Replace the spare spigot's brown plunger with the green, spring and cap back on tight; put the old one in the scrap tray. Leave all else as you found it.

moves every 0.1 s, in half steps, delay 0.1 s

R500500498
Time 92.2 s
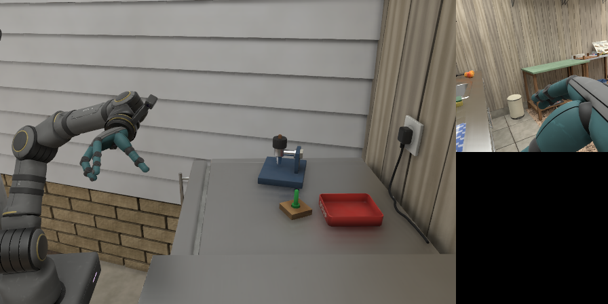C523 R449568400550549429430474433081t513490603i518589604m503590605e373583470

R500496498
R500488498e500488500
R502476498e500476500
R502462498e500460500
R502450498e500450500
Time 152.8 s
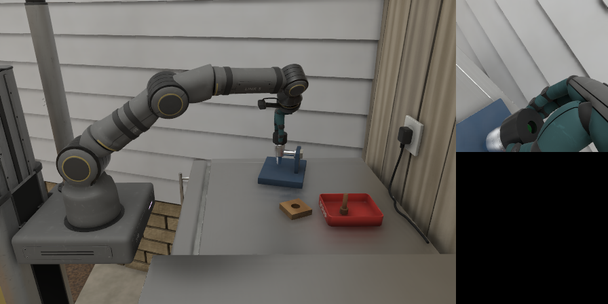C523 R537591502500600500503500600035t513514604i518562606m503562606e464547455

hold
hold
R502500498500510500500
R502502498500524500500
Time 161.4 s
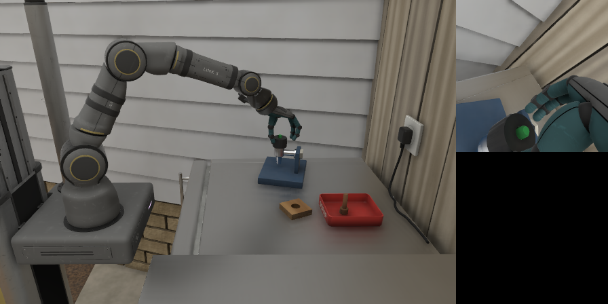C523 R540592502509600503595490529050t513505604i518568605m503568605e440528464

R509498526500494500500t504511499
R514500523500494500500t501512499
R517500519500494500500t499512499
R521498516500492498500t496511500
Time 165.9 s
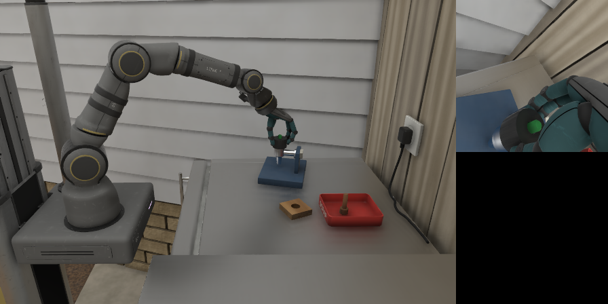C523 R537595502499600500597500526033t509516604i519561605m504561605e442529464

R501498496500546500500t509521495i498487497m499493498
R501498496500546500500t510517497i498489498m500494499
R501498496498538500500t510516497i498491498
R501498496498528500500t511519496i498488497m500493498
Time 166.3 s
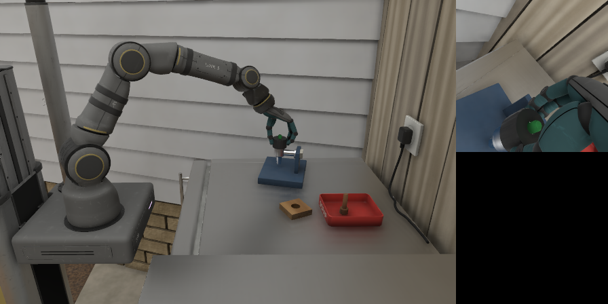C523 R537595502499600501600501498034t509515604i519562606m504562605e441530469

R500498498498520500500t511524494i498486496m500492497
R501498496500518500500t512531490i498481494m499489496
R500498498500500500500t513536487i498478493m500488496
hold
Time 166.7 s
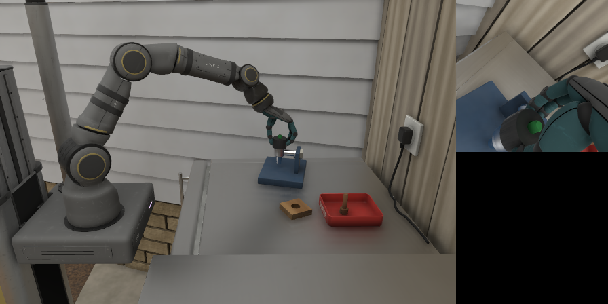C523 R537595502500600500599500487034t507515604i519561605m504562605e441531472

Rt515535487m500488496
Rt515535487
hold
Rt513530491i498481495m500489497
Rt506513498i499492498m500496499
Rt500499500i500501500m500501500
R501496496t500499500m500501500
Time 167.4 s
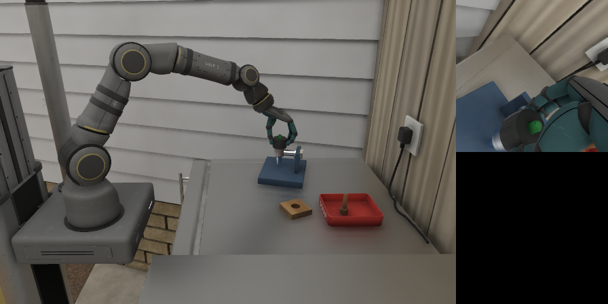C523 R537595502500600500600500491034t508515604i519561605m503562605e441531471

R501494496t501499500i500502500m500502500
R500480498t501499500i500502500m500502500
R498462498t501496500i500504500m500504500
R496440497502500500500t503491500i499509500m500509500
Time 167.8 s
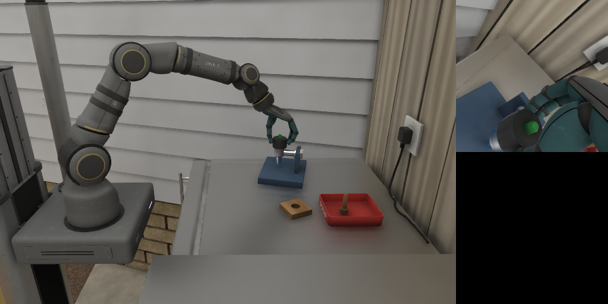C523 R538594502500600500599500490039t508512604i519564605m503564605e441531471

R493424495504502499500t504487500i499514500m500514500
R478418488515508497500t503486500i499516500m500516500
R457418478526518493500t502491500i500510500m500510500
R435424468539526489500
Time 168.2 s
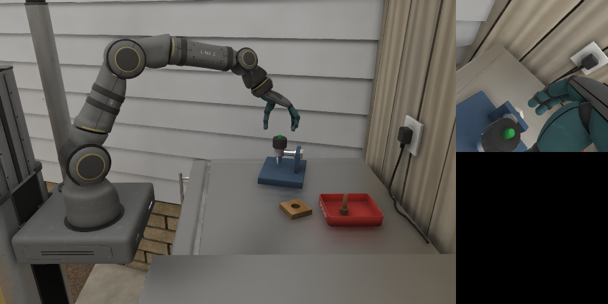C523 R536581501501600504599500488071t511498605i518581606m503581606e438529469

R419432463547532486500
R412440459552534485500t501500500
R412444461553534487500
R425454466545528490500
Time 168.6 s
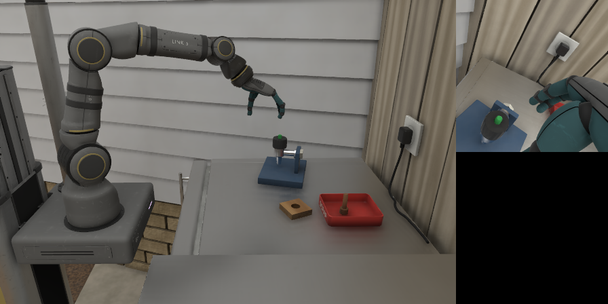C523 R523570496512595529595497470075t512496604i518583606m503583606e422521458

R442464473534522492500
R464480483521514496500
R483490491
hold
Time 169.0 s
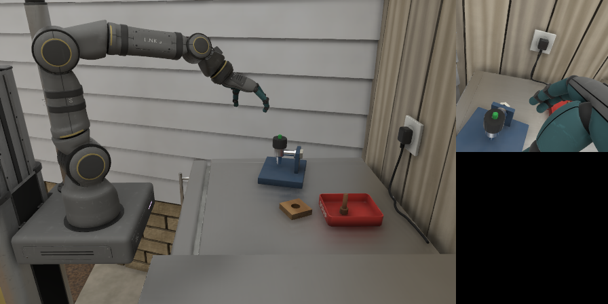C523 R514564492521587544591500458074t513496604i518583606m503583606e409520448

hold
hold
hold
hold
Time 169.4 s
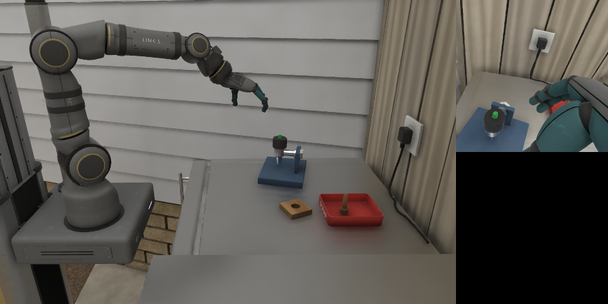C523 R514564492521587545591500458074t513496604i518583606m503583606e408520448

hold
hold
hold
hold
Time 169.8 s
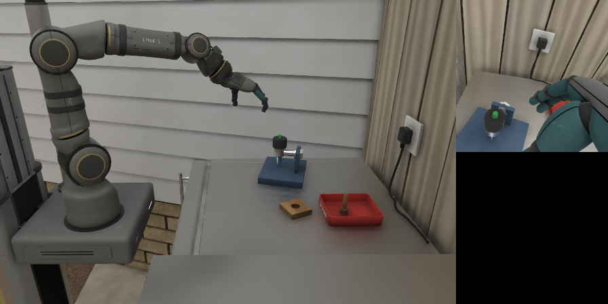C523 R514564492521587545591500458074t513496604i518583606m503583606e408520448

done
